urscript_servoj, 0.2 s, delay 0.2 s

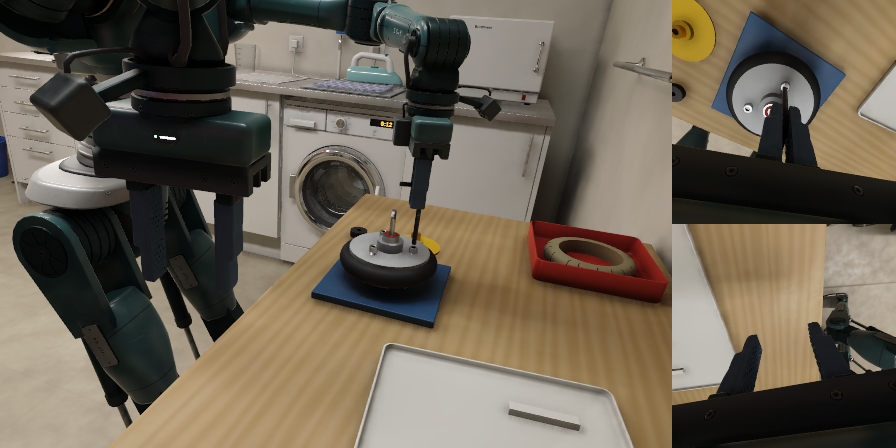R joints 47 97 -53 121 92 -84 115, 316 -431 193, -1 -1 -100, -100 0 1, 49. L joints 86 -2 -95 67 -92 84 -102, 483 -73 151, 0 -1 -100, 15 -99 1, 5. Torso joints 438. Base. Camera 477 -728 371, -15 91 -38, 98 19 6
servoj([0.8250, 1.6978, -0.9230, 2.1095, 1.5982, -1.4613, 2.0125]) # right
rq_move(142) # right
servoj([1.5030, -0.0295, -1.6544, 1.1717, -1.5970, 1.4637, -1.7888]) # left
rq_move(243) # left
set_torso([0.438])
set_base([0.000, 0.000, 0.0000])

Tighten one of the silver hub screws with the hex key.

servoj([1.4982, -0.0405, -1.6473, 1.1526, -1.6033, 1.4650, -0.8600]) # left
rq_move(255) # left
set_base([0.000, 0.000, 0.0001])
